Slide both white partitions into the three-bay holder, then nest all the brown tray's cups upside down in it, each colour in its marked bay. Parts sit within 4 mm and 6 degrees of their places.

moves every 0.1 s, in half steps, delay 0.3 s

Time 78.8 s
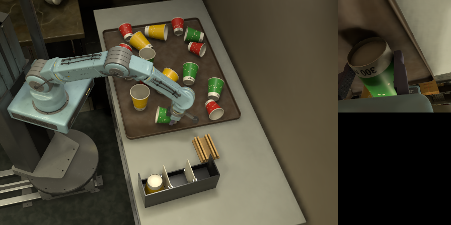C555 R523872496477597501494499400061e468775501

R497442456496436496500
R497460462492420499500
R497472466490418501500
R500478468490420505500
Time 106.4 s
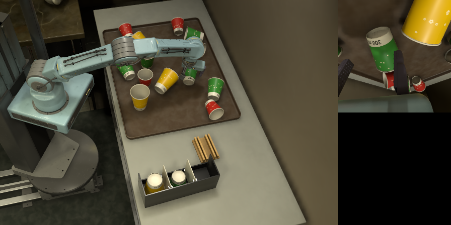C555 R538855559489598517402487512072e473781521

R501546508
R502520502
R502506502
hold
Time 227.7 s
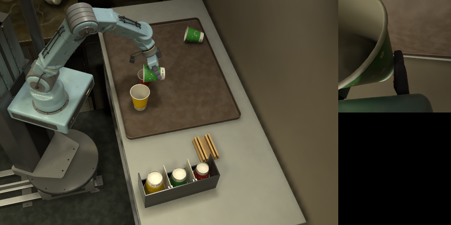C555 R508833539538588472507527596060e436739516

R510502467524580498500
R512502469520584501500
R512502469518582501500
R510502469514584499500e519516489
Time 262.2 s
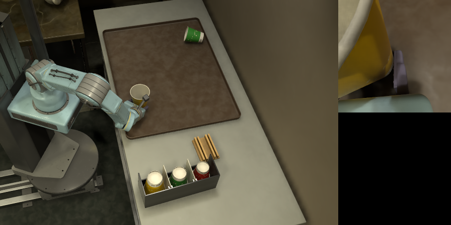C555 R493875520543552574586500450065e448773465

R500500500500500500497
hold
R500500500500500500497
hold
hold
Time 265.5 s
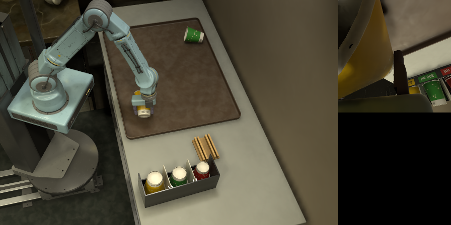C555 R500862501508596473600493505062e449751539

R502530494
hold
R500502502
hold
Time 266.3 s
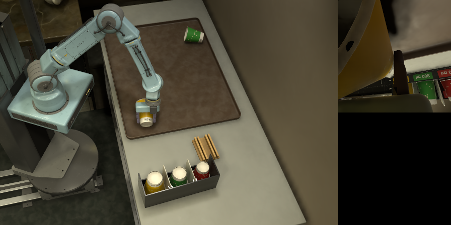C555 R502871497503593462600500509064e457760545

R498496500
R496472504
R493444511500496502500
R489444509505474510500
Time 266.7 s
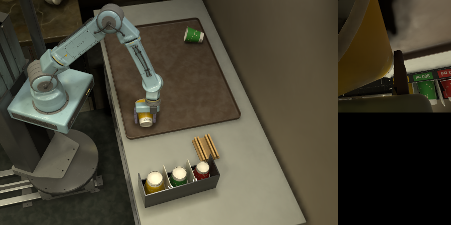C555 R502870497503593462600500509072e457760545

R486464501507448520500
R488480495510432525500
R490488499510428525500
R490490497512428523500
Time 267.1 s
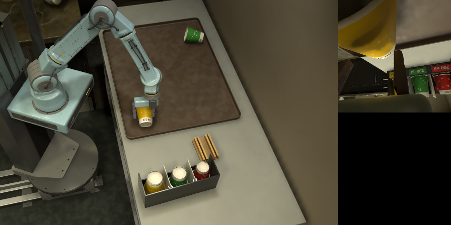C555 R500860498503594466596507528072e450751540

R490492495512428521500
R490490495511426519500
R490492497511424517500
R490492495511426515500
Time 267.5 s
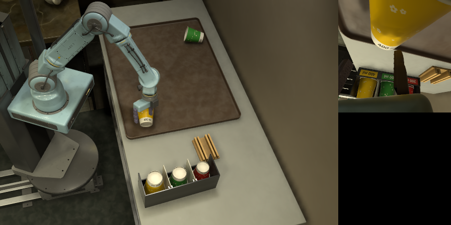C555 R497858497502597475565518574072e446746526

R490492495513426513500
R490492495513424511500
R488494495513424511500
R488496495513424509500
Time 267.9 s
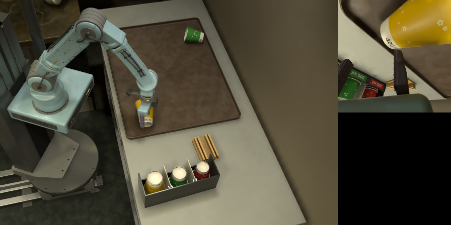C555 R495856496501599485512515598072e442744513

R489494493512424505500
R487494493512424503500
R488494495512424503500
R488496495514424501500
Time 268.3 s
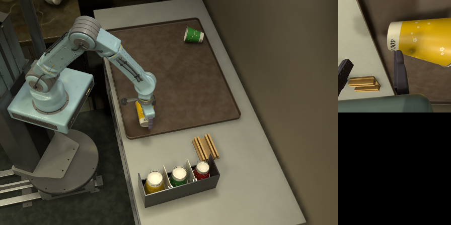C555 R493855495501600495456505590072e438743501

R489496493514424499500
R487496493514424497500
R487496493514424495500
R485494489514428493500
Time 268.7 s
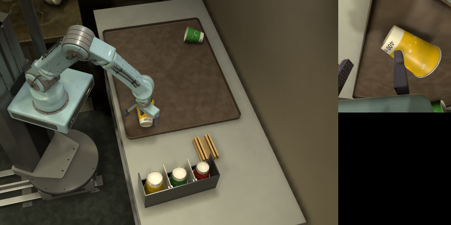C555 R490854493500600505414497551072e434744490

R481494487514434493500
R485496491508456495500
R496498494504484498500
R502500500
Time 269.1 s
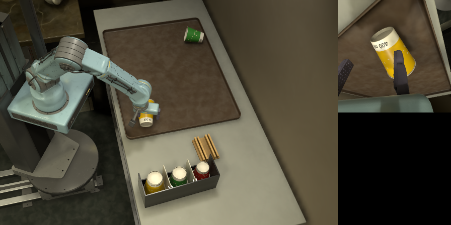C555 R486853491499599514400499499072e429746479

hold
R500502500
R498526504
R499554510498498500500
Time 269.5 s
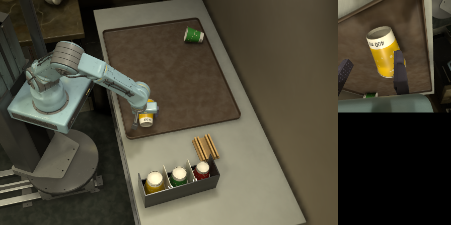C555 R486853491499599516400500492072e428746477

R501572512
R499574512
R501562510
R507542508
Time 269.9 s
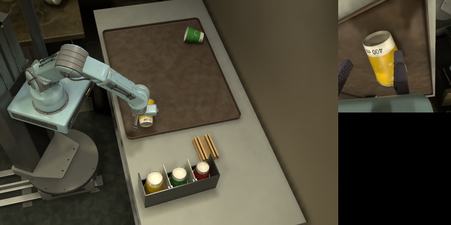C555 R486862492498599515400500491072e434751476

R506522504
hold
hold
R500498500500500500490
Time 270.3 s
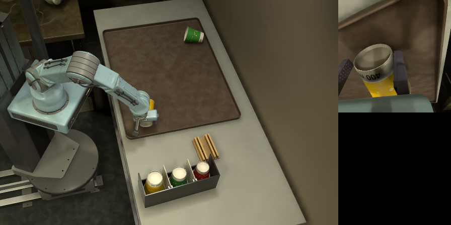C555 R487873494498599515400500491072e440756475

hold
hold
hold
R500500500500500500497
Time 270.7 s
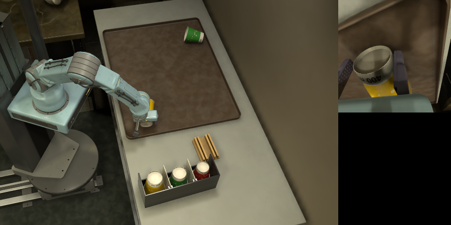C555 R487872494498599515400500491062e440756475

hold
R500500500500500500497
hold
hold
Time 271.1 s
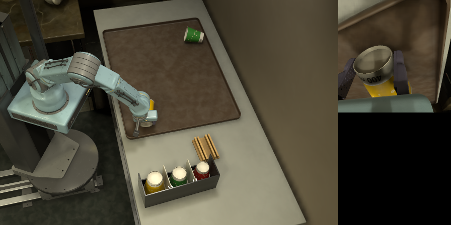C555 R487872494498599515400500491060e440756475

hold
hold
hold
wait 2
R503464492
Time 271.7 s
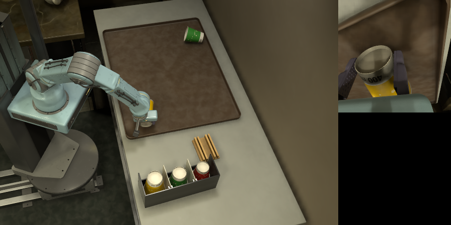C555 R487872494498599515400500491058e440756475

R507428479496500498500
R511412453479498492500
R517410431459494487500
R520418416441492482500
R522430414430492481500
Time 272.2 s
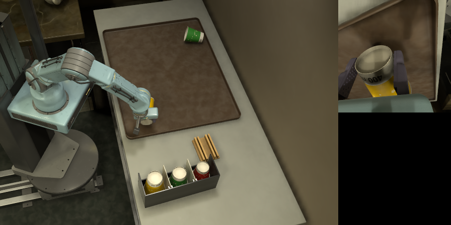C555 R488860489501600508400502490058e433749478

R522440420435492483500
R519448426441494484500e503484562
R517454429445494486500
R517456433445494488500
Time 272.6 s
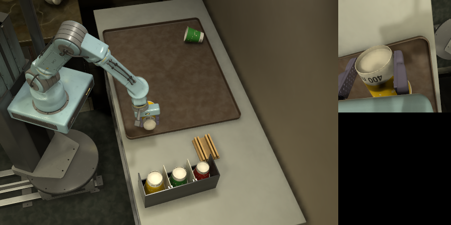C555 R492844471514592464402508482058e429738498

R519454432445496488500e528506554
R517454431443496488500e539514561
R518448424437496489500e551524562
R520444420433496489500e562536554
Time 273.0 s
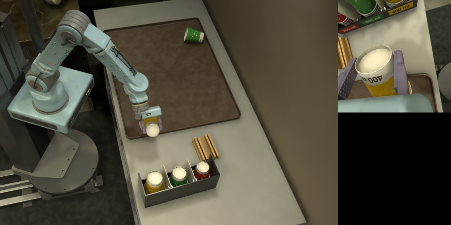C555 R496834456524569431403509476058e432738508

R522436416429498487500e569546535
R524432414427498487500
R520442424445498490500
R516456441469500494500
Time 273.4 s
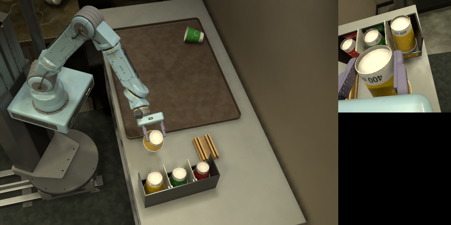C555 R500821439529527408404504471058e444744518

R507474463486500499500
R503492486494500500500
hold
hold
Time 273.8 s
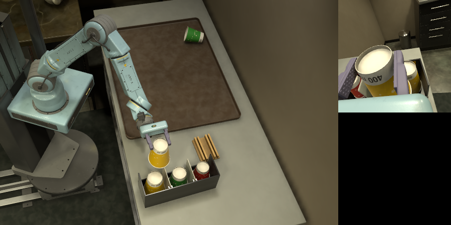C555 R503811426530500405405500470058e451751517

hold
hold
R484502477
R470504450
R471506430500498498500
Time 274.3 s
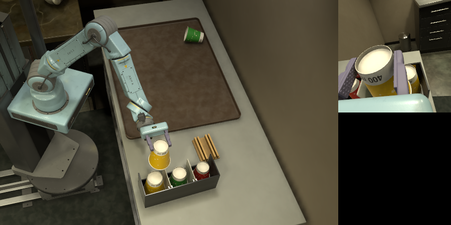C555 R503811426530499405405500470058e451751517

R485510427
R496536444
R504564470
R505580490
